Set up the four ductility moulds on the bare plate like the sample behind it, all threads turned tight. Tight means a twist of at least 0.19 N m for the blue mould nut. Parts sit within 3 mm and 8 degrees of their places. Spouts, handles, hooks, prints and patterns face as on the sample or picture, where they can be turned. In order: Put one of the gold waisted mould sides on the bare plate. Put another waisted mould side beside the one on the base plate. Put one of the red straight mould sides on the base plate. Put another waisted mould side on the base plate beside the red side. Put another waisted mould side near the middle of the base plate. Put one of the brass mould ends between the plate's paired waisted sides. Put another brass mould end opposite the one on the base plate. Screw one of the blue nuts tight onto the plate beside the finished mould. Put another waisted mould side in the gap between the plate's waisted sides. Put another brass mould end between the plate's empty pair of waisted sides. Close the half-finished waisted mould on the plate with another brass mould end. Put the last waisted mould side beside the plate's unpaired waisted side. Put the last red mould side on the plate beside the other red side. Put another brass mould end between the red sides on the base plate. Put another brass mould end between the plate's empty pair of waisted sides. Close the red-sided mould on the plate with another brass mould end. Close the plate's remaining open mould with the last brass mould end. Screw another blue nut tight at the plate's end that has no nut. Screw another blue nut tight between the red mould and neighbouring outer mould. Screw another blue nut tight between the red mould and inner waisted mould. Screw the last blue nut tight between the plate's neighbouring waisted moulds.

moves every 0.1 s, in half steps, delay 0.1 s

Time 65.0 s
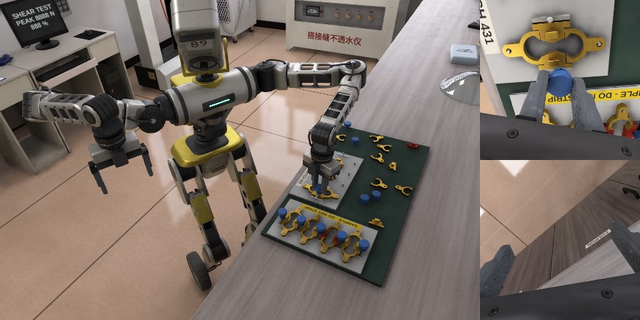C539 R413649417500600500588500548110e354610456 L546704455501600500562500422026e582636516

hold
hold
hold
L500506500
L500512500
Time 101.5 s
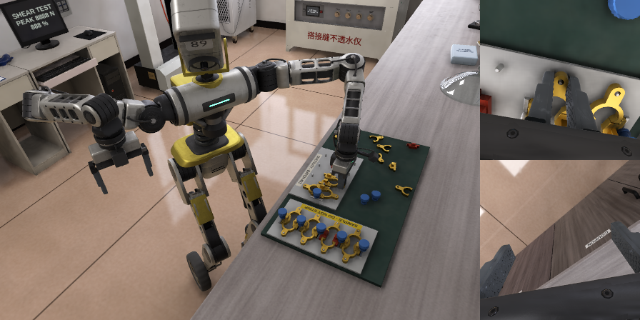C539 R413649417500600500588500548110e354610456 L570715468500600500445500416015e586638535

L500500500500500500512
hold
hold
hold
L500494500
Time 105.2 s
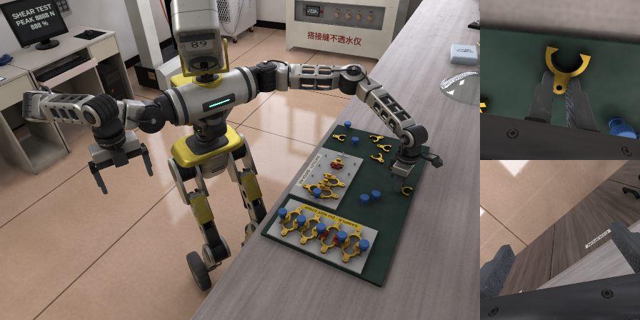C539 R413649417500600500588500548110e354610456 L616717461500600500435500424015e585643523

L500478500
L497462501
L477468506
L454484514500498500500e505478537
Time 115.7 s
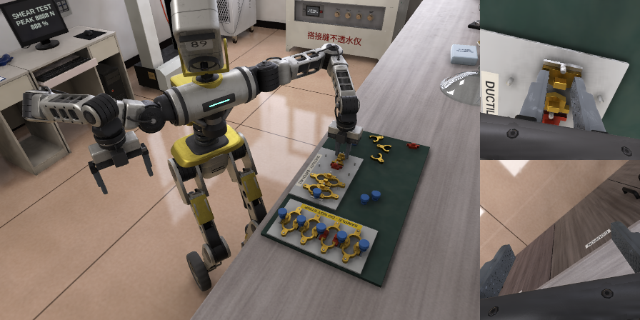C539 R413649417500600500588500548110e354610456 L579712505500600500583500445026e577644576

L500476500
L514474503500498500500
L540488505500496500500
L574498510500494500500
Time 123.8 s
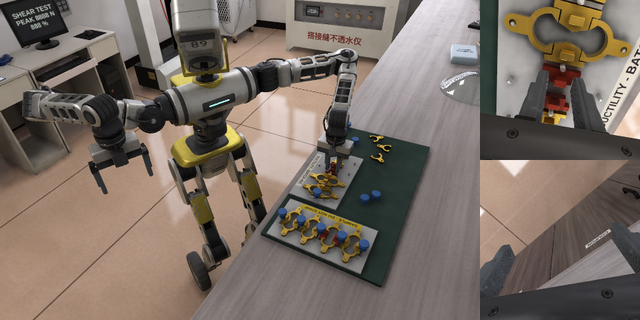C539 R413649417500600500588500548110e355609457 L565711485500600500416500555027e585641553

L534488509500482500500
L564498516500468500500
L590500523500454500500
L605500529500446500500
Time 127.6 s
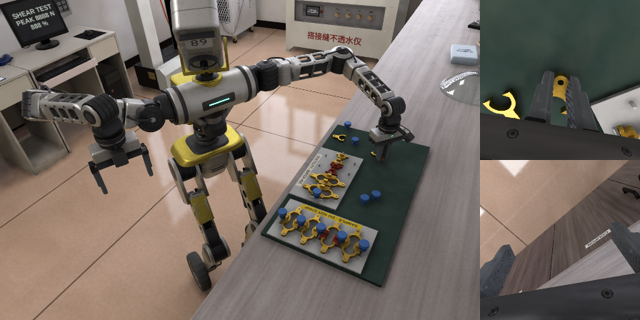C539 R413649417500600500588500548110e354609456 L612711497500600500405500470015e583641562

L413484458500450500500
L399486451500440500500
Re502500501 L393494450500438500500e508490464
L407500457500446500500
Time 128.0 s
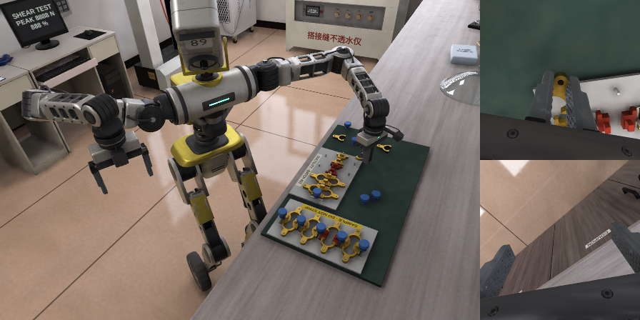C539 R413649417500600500588500548110e354609456 L595707489500600500421500439015e584641559

L437498469499460502500
L462506482499476502500
L482518491499488502500
L495520497
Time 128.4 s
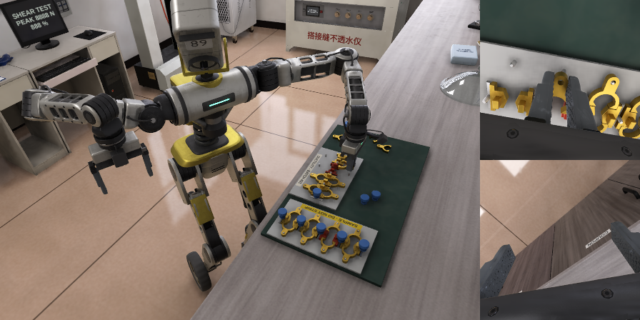C539 R413649417500600500588500548110e354609457 L579708481500600500443500418015e585640552

L498510499
hold
L500500500
hold
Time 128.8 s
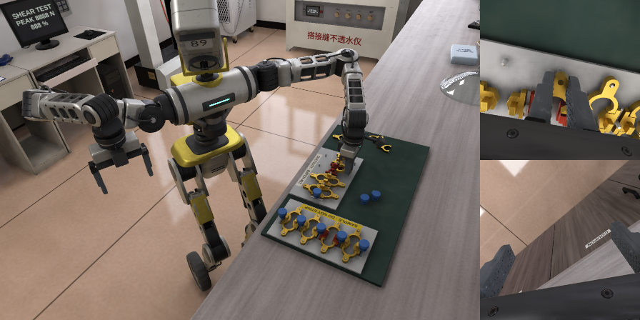C539 R413649417500600500588500548110e354609457 L578711481500600500445499417015e586640552

L502502501
L502506501
L502510501
L500512500
L500512500
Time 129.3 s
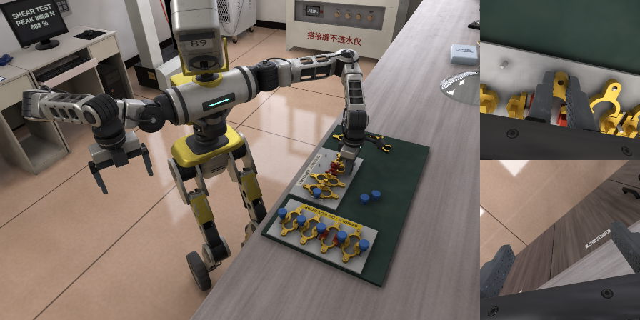C539 R413649417500600500588500548110e354609457 L579712481500600500445500417015e586641551

L500516500
L500510500500498500500
L500504500
hold
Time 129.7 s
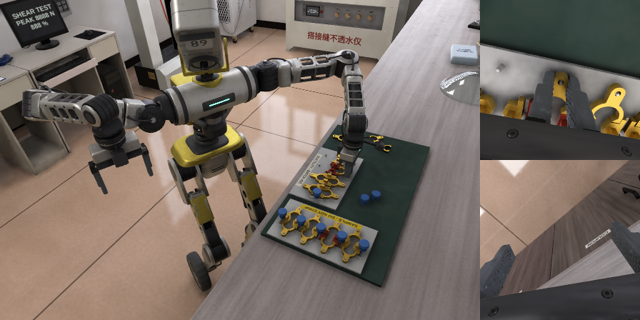C539 R413649417500600500588500548110e354609457 L579715481500600500445500416015e586641551

hold
hold
L500500500500500500512
hold
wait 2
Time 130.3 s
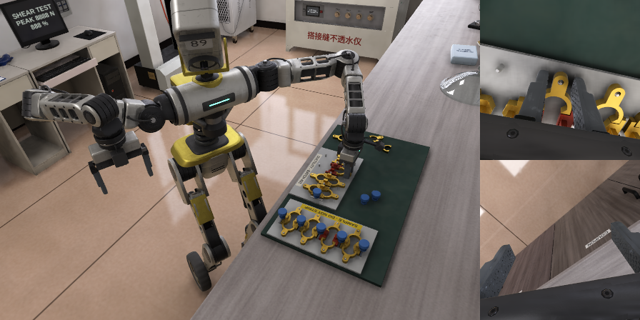C539 R413649417500600500588500548110e354609457 L579715481500600500445500416027e586641551

L500498500
L500486500
L504472502
L517476518500494500500
L533488540500484500500
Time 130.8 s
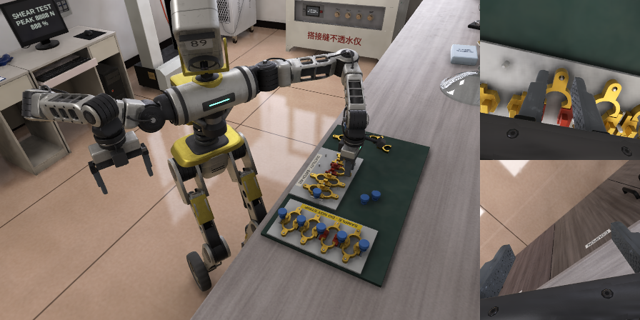C539 R413649417500600500588500548110e354609457 L579711482500600500446500416027e586641552

L556496566500472500500
L573498584500466500500
L582498593500462500500
L584498594500460500500
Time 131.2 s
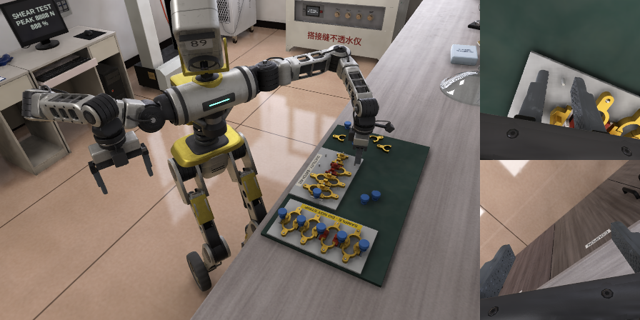C539 R413649417500600500588500548110e354609457 L593710497500600499466499406027e582642566

L582498593503462499500e469512558
L581498595503462499500e470514548
L582496593500462500500e476512537
L581496591500462500500e481508528
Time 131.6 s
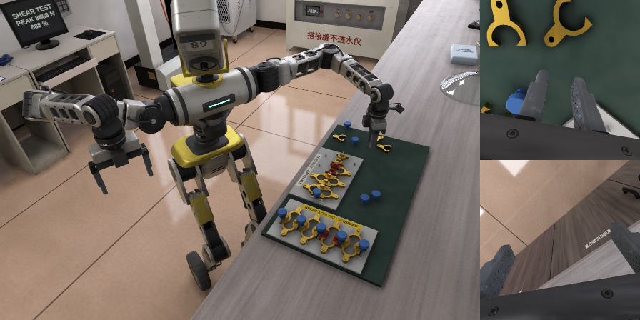C539 R413649417500600500588500548110e355609457 L611709519500600500495500400027e575644579

L564498575501470498500
L545498551501478498500
L523498526
L507500508
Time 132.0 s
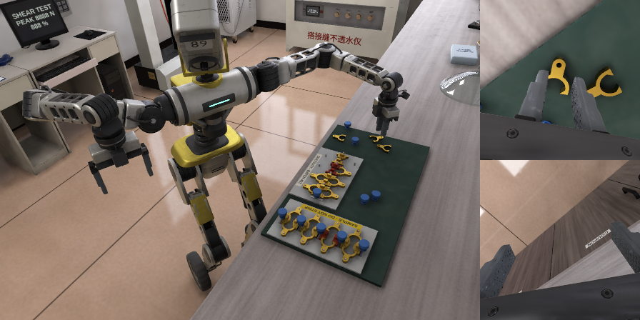C539 R413649417500600500588500548110e355609457 L624708533500600499516499401027e572645583

hold
hold
L499500497
hold
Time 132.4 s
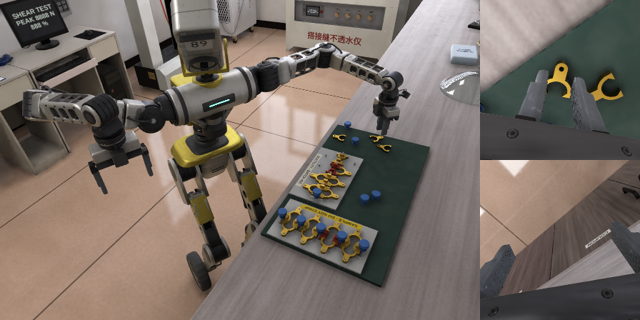C539 R413649417500600500588500548110e355609457 L624708534500600500516500401027e572645584

hold
L499500497
hold
L501500498
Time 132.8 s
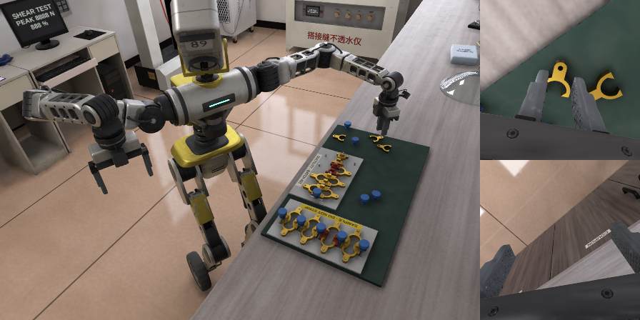C539 R413649417500600500588500548110e355609457 L624708533500600500516500401027e572645583

hold
hold
L502522501
L502542501
L502540501
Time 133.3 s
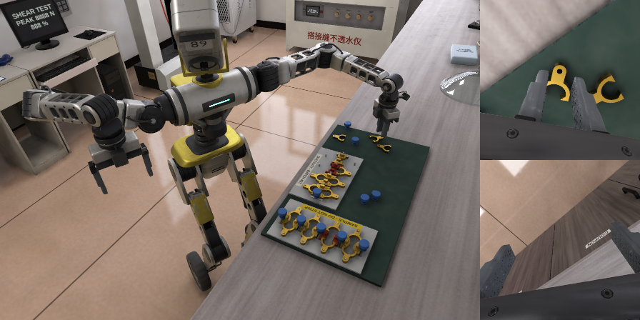C539 R413649417500600500588500548110e355609457 L624712533500600500516500401027e573645583

L500526500500498500500
L500512500
hold
hold
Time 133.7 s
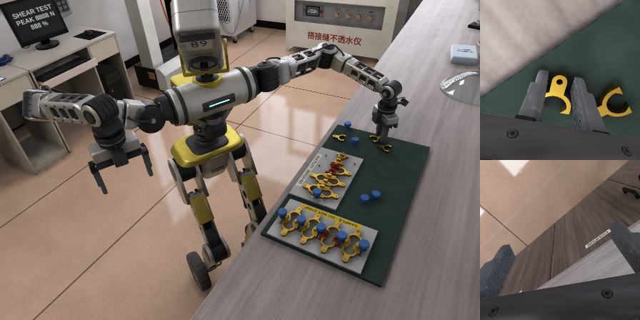C539 R413649417500600500588500548110e355609457 L624717533500600500517500401027e574645582

hold
hold
hold
L499500502
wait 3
L502500501500500500473
hold
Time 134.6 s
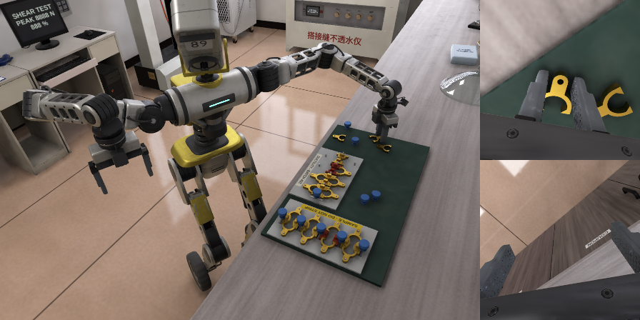C539 R413649417500600500588500548110e355609457 L624717533500600500517500401027e573645582

hold
hold
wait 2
L498488499
L500468500
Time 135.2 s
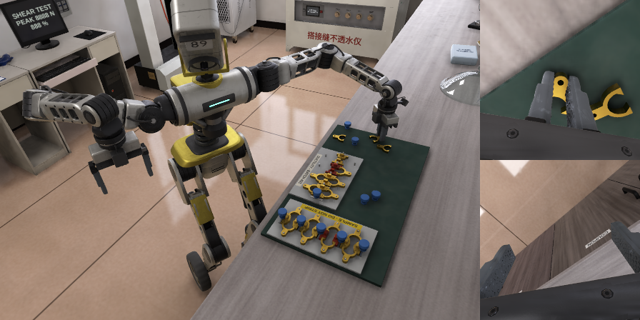C539 R413649417500600500588500548110e355609457 L624716534500600500517500401015e573645582

L491458491500506500500
L472464472500516500500
L451476447500528500500
L430488427502540501500
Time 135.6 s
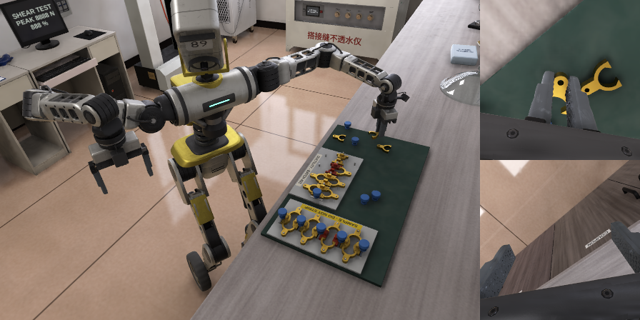C539 R413649417500600500588500548110e355609457 L620709529500600500508500400015e573645583

L418494416502548501500
L415498412499548502500
L416498410499548502500
L415500412499548502500
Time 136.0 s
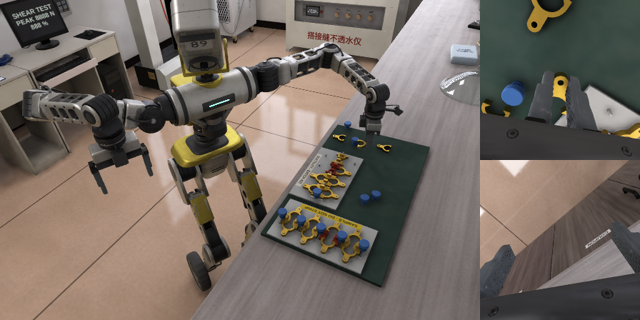C539 R413649417500600500588500548110e355609457 L602707510500600500473500404015e576643578

L427500425499542502500
L449500448500530500500
L469506468500518500500
L486518484
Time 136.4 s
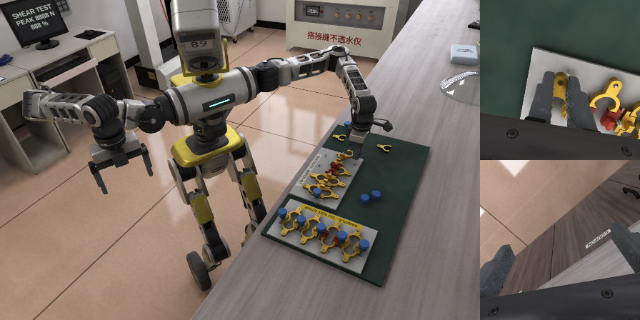C539 R413649417500600500588500548110e355609457 L588708496500600501447501415015e581642567

L496520495499502502500
hold
hold
hold
